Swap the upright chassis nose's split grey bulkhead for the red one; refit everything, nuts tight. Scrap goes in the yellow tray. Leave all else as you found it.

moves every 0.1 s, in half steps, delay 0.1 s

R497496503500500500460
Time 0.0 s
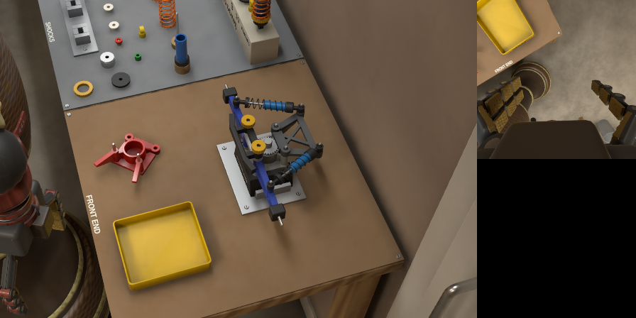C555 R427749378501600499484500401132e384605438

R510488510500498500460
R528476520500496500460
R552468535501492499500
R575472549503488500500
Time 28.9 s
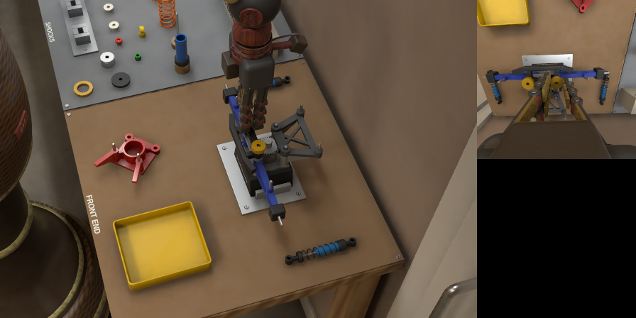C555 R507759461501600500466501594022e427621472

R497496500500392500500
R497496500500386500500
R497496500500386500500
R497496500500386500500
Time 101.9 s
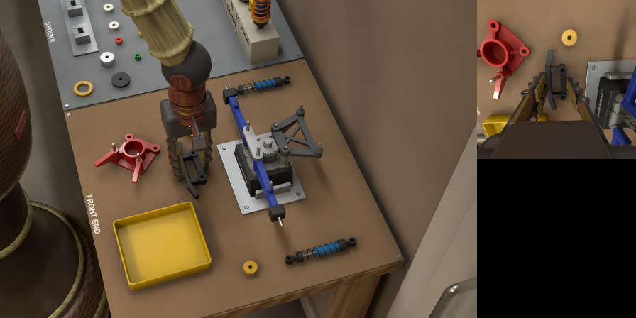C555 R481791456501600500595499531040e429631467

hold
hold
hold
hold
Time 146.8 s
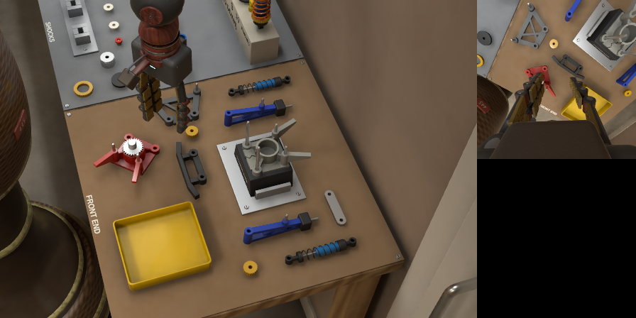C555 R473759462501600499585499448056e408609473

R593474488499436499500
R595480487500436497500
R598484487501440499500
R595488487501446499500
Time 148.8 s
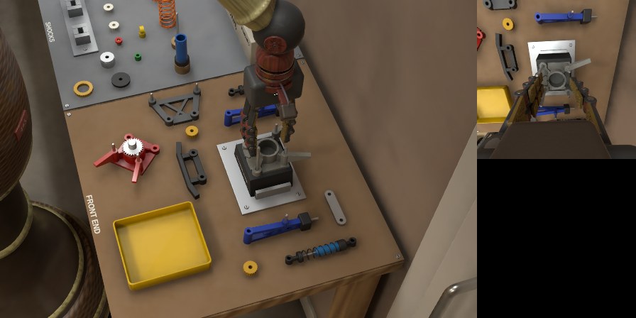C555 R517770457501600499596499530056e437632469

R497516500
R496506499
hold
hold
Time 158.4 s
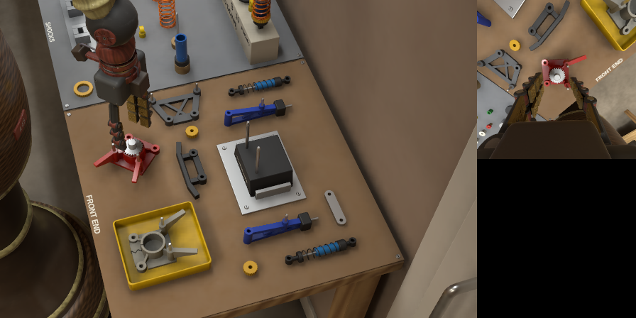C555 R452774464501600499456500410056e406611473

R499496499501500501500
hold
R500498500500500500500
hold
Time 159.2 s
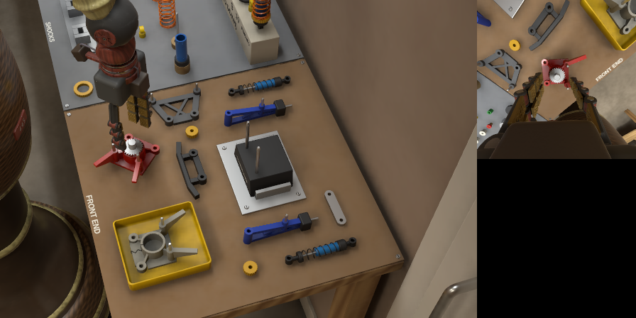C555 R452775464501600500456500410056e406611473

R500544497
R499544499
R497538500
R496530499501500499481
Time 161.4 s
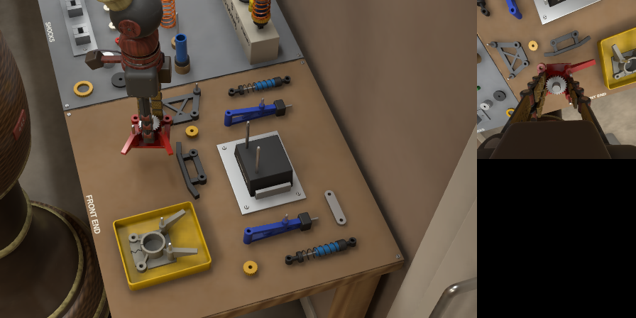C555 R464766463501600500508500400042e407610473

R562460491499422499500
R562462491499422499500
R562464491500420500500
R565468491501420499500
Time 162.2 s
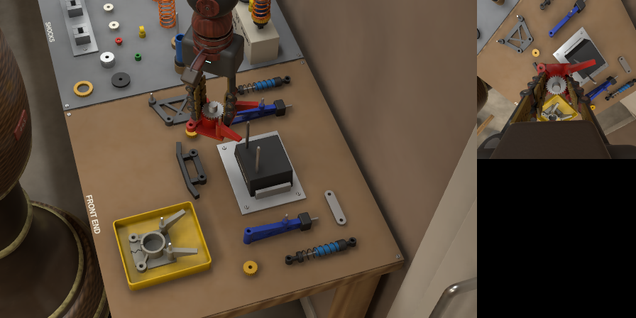C555 R493753460500600500595499470042e416612472

R583482490501432499500
R578488490500444497500
R558498493500462497500
R534506494500478497500
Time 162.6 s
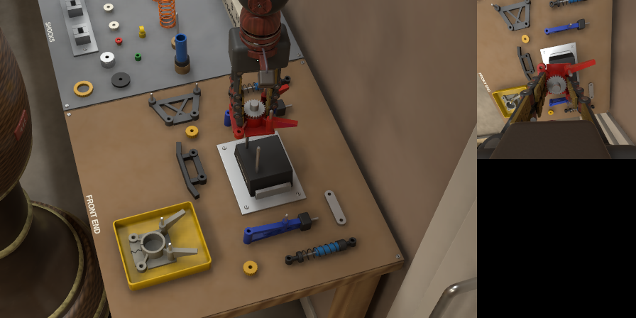C555 R511750458500600500598500520042e426619471

R511504497499490499500
R501496499
hold
hold
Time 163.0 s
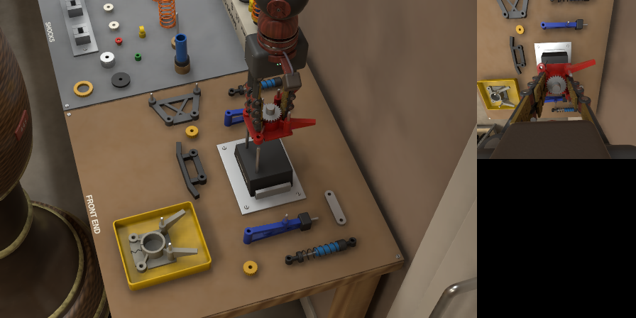C555 R516751457501600499595500530042e429622471

hold
hold
R496496496
hold
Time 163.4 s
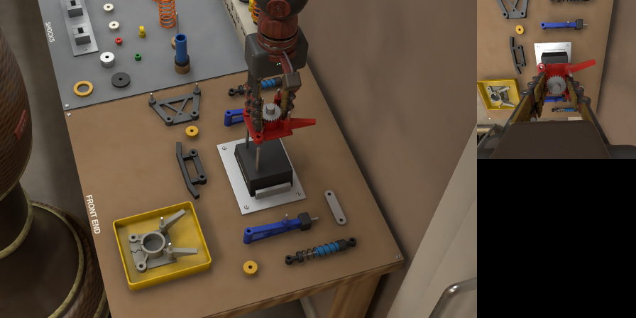C555 R516751457501600499595499530042e430622471

R496494496501500499500
hold
hold
hold
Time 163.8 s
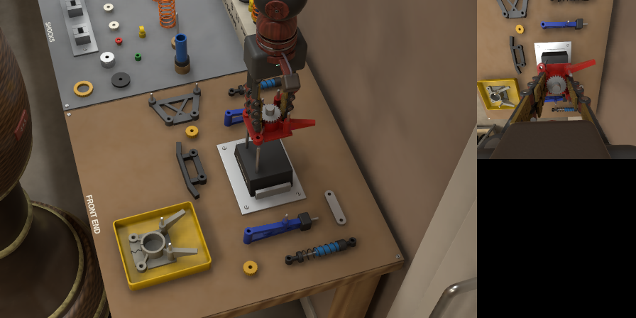C555 R516751457501600500595499530042e429622470

R499498499
R499502499
R497506497
R497506497500500500500
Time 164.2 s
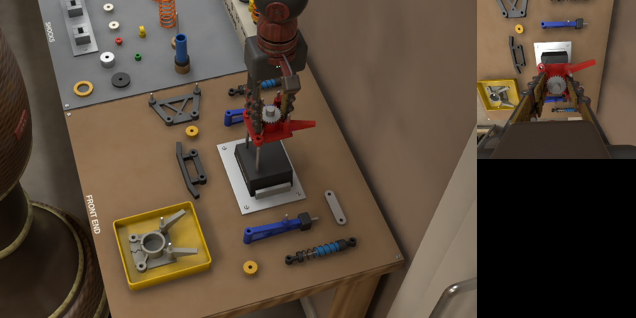C555 R516752457501600500595499530042e430622470

R497506497
R497506497
R497506497
R499506499
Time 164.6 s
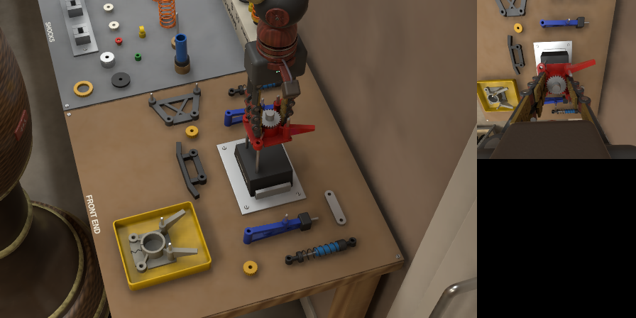C555 R516755456501600500595499530042e431624470

R497506500
R497504500
R496500499
hold
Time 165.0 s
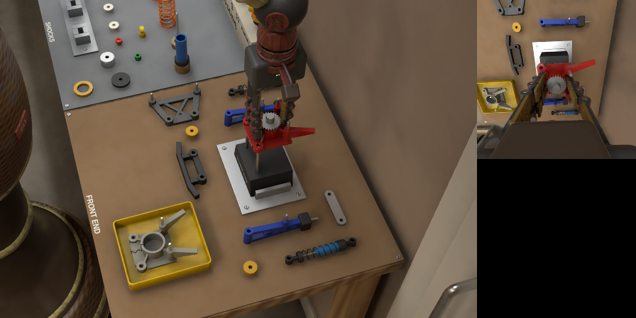C555 R517757456501600500595499530042e432625470

R496496499
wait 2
R496514499
R496534499
R496550499
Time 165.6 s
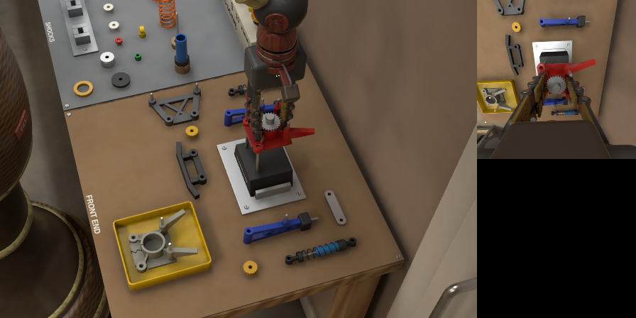C555 R516758456501600500595499530042e432625470

R497552497
R497550497
R497546500
R497532500
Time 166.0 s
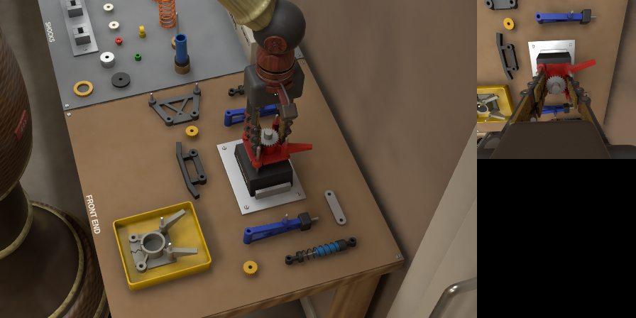C555 R517769456501600500595499530042e436632469

R496516499
R496504499
hold
hold
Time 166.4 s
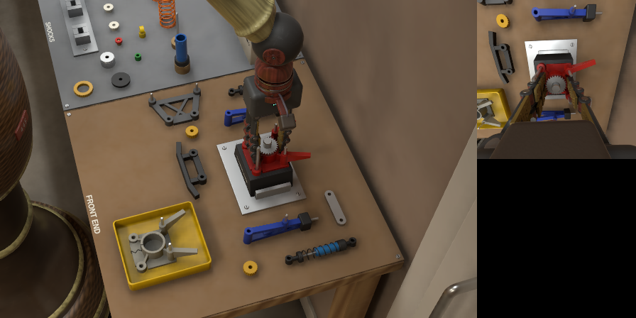C555 R517775456501600500595499530042e438635469

R499498499501500501514
hold
hold
hold
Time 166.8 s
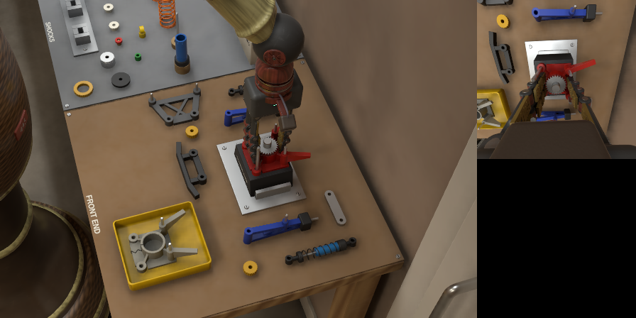C555 R517775456501600500595499530045e439635469

hold
R499496499
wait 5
R497494500
hold
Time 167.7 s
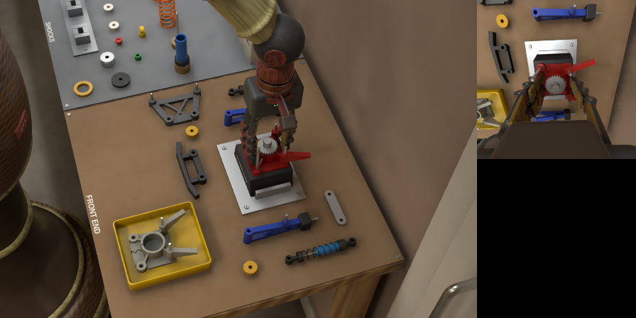C555 R517775456500600500595499530056e439635469

hold
hold
R499476499
R499450499
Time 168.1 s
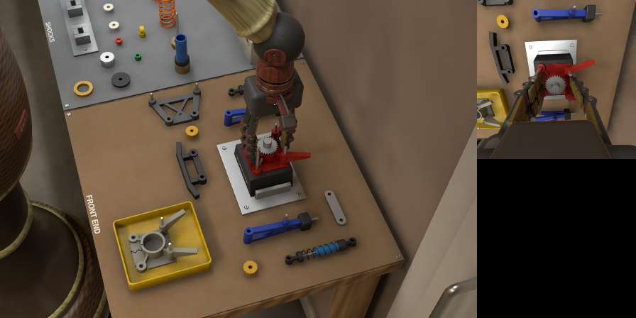C555 R517775456501600500595499530056e439635469

R499426499
R494420500500500500527
R494428500
R490446504
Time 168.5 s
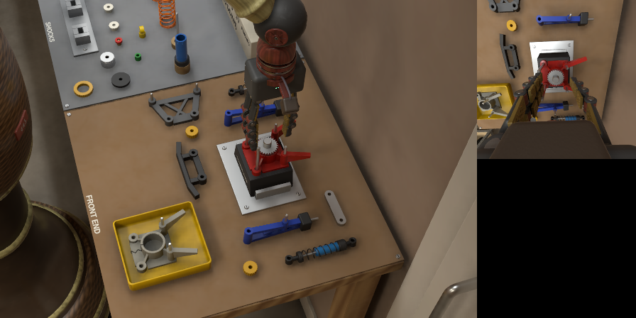C555 R517762457501600500595499530056e434628470

R469468520
R446486537
R428500550
R420508555
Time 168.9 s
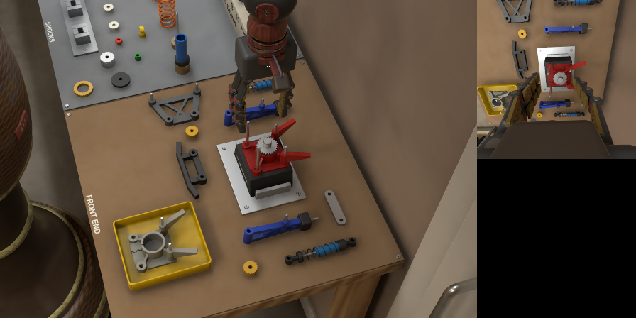C555 R511755461501600500595499530073e427621472

R415518557
R418526554500500500500
R421534554
R422540553
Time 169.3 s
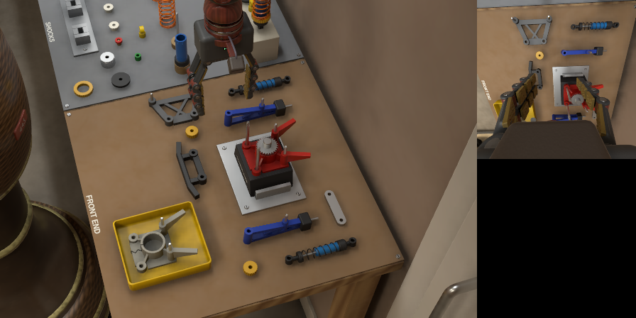C555 R494759473502600500595499530083e419615478

R428548550
R434554544
R449556531
R465552521
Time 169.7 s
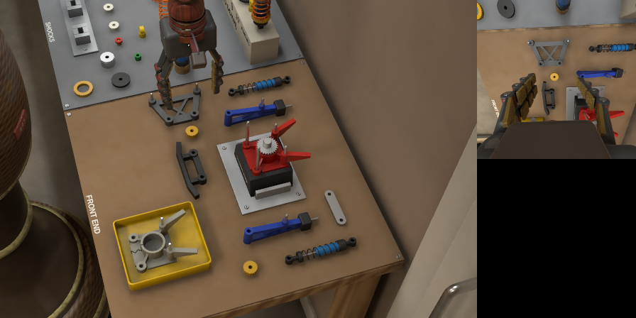C555 R479770484501600500595499530083e417615484

R482540510
R490528504
R494512500
hold
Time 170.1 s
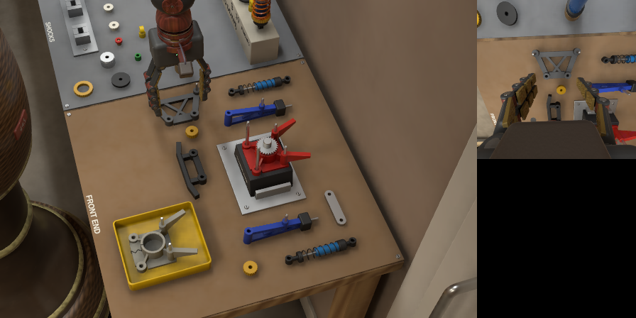C555 R474779487501600500595499530083e420620485

hold
hold
R500518497
R503536497
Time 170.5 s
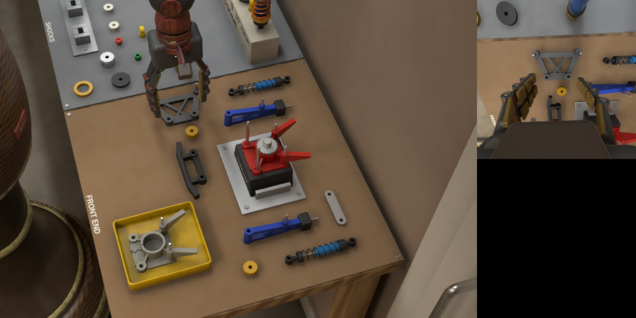C555 R474780488501600500595499530083e420620485

R500544497
R499536499500502500480
R496520499
hold
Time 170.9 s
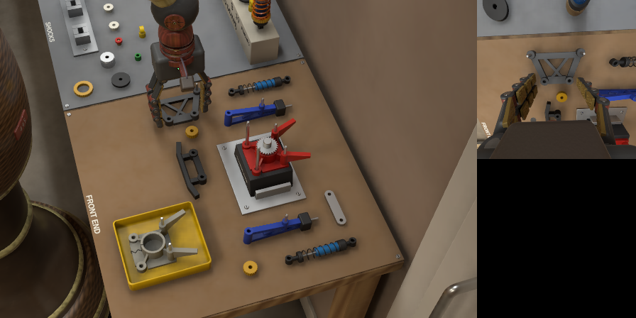C555 R474789487500600500596500529083e426626485

R499496499
hold
R499498499
hold
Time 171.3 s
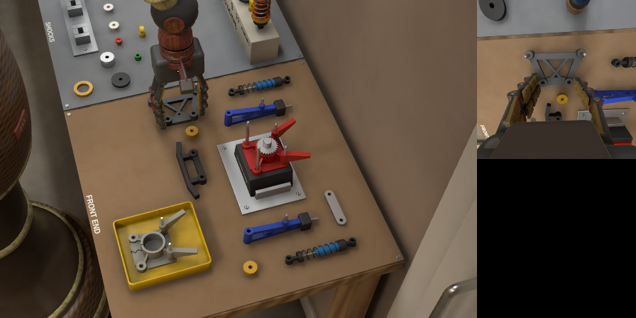C555 R474789487501600500596499529070e426627486

hold
hold
R499472499500504500492
R501444496500512500500
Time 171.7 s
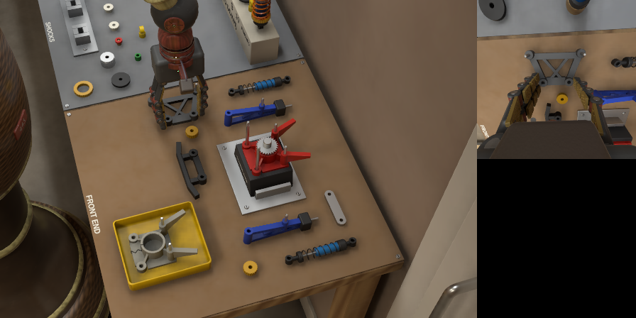C555 R474789487501600500596499529069e426627485

R513414490499528499500
R524402482500546500500
R545402472500562500500
R561414462501572501500
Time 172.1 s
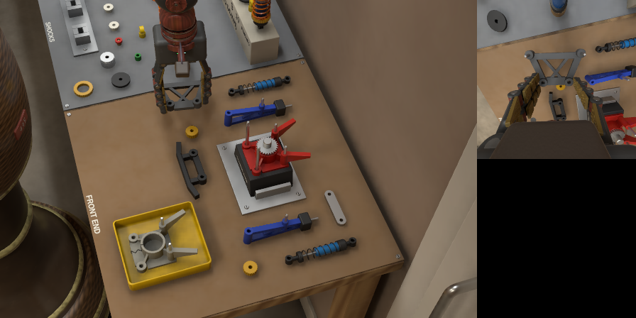C555 R477774486502600499600498509069e418617484

R573430455501578501500
R579444452500580500500
R582456449499580499500
R583466445499580499500
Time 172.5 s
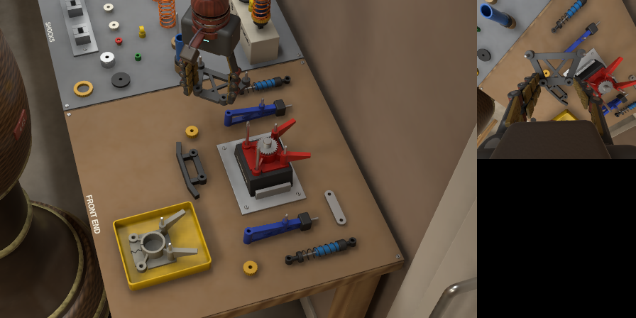C555 R492759477500600500589500455069e419614480

R588478443500576497500
R589490442500570497500
R580506447499556499500
R566518456499542499500
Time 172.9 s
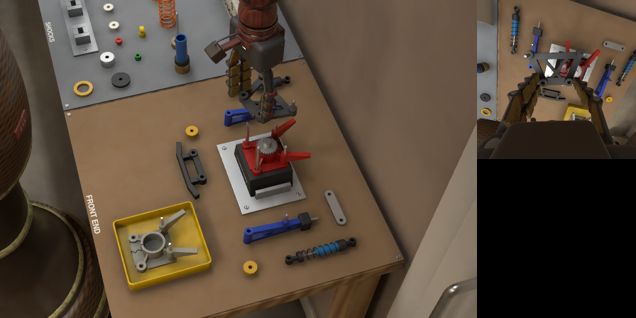C555 R511754465500600500551500414069e428621474

R544524473500526497500
R520522486500514497500
R503512494500506497500
hold
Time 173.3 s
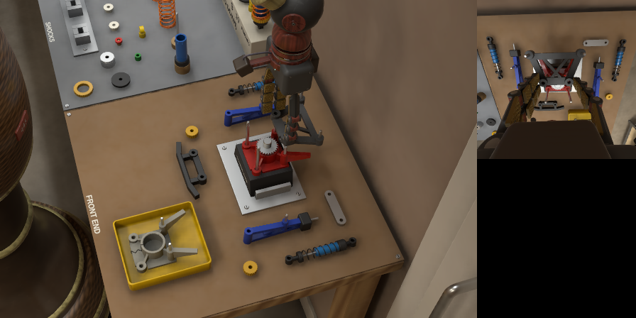C555 R522759459500600500531500405069e436629471

hold
R499496499
hold
hold
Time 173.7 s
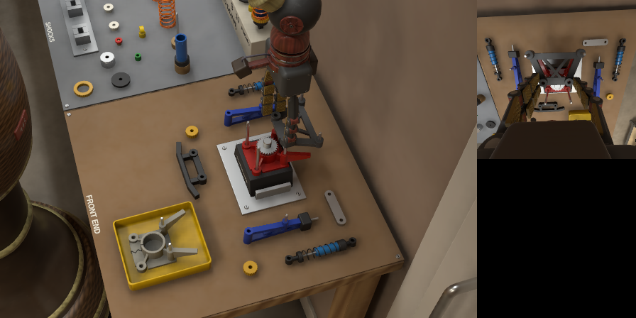C555 R522760458501600500530500405069e436630471

R499500499
R499502499500498500500
R500506497
R500508497
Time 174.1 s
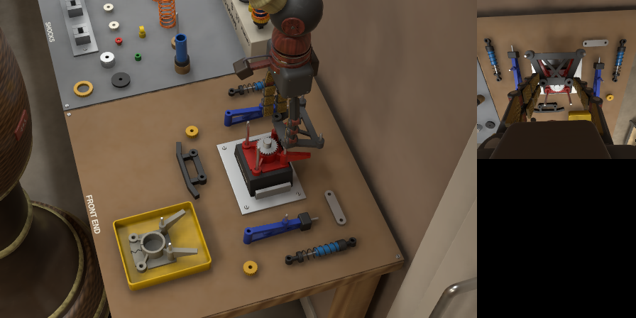C555 R522761458501600500530500405069e437630471

R497508497
R496508499
R496508499
R497510500500500497500
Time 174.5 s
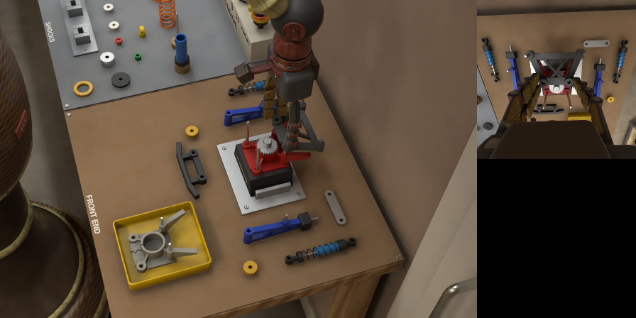C555 R523763458501600500531500405069e438632470

R499508499
R497506497
R497508497
R497510500
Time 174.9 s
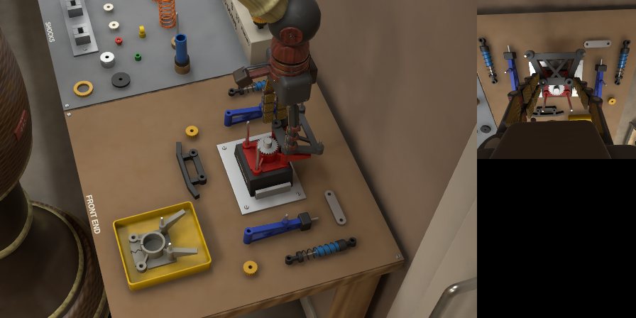C555 R523765458502600500531499405069e438633470

R497508500
hold
R497500497
hold
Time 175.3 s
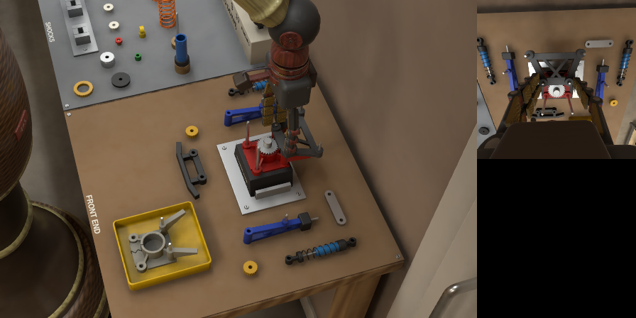C555 R523767458502600500531500405069e439634470

hold
R497498500500500500514
R497496500
hold
hold
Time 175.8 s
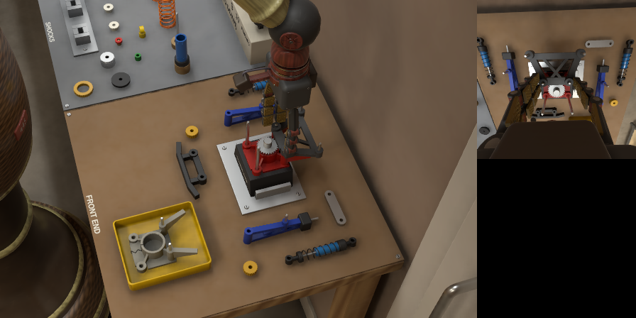C555 R523768458501600500531500405070e439634470

hold
hold
hold
hold
R497474497500500500460
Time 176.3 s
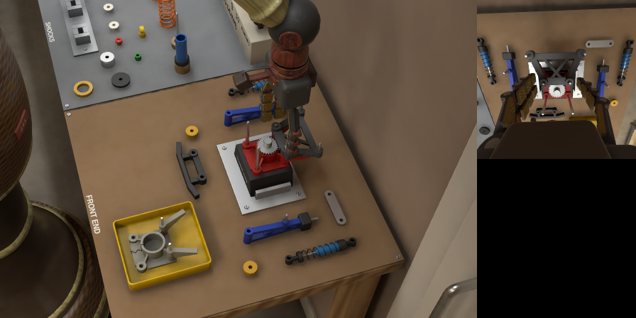C555 R523767458501600500531500405083e439634470

R497452494500500500460
R494440477500500500460
R490448456
R491462426500500503460
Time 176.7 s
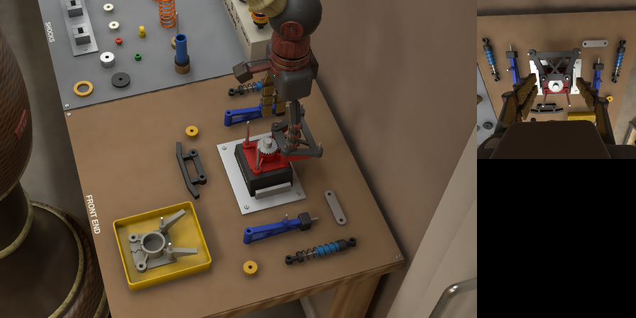C555 R522760457501600500531500405078e436630470

R488482407499500504460
R487504400499502504464
R487520402499502504500
R487536411
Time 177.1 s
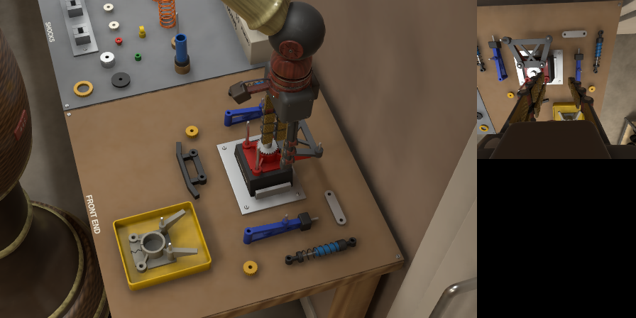C555 R520756439499600500530500405044e435630461

R487552425497500503500
R490558448
R494556469499500501500
R496542487
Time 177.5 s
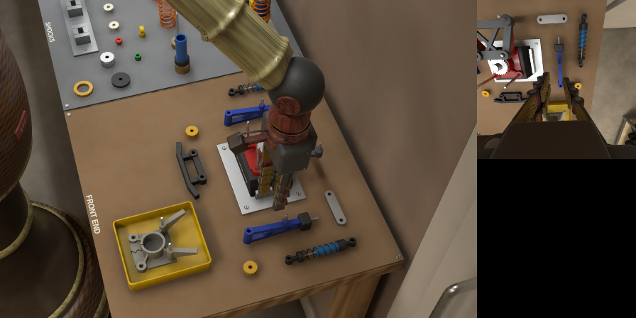C555 R518767422497600499530500405026e438638452

R497526497
R499508501
hold
hold
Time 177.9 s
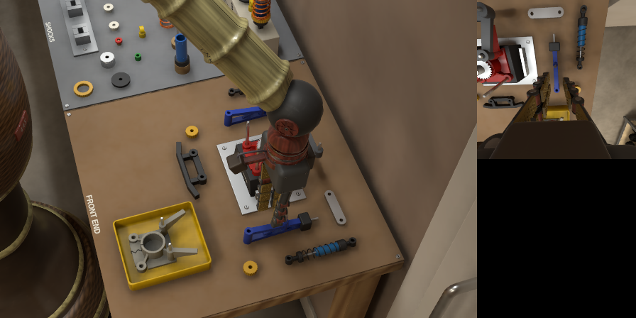C555 R518774420496600499530500405026e440643450

hold
hold
hold
R497498503
hold
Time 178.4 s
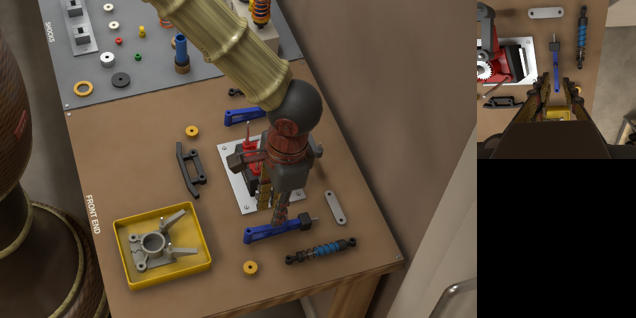C555 R518774420496600499530500405026e440643451

hold
R499496501
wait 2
R497516500
R497538500
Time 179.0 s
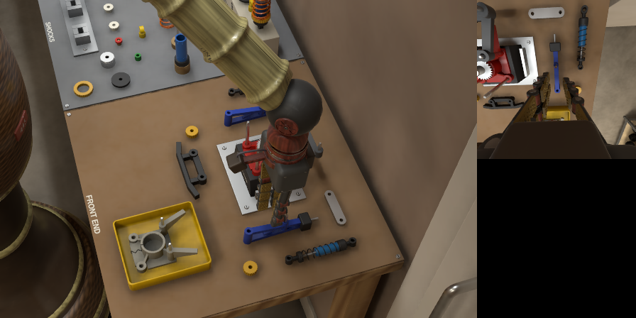C555 R518774421497600499530500405026e440643451

R497554500
R497552500
R494546500
R494536500499498499481
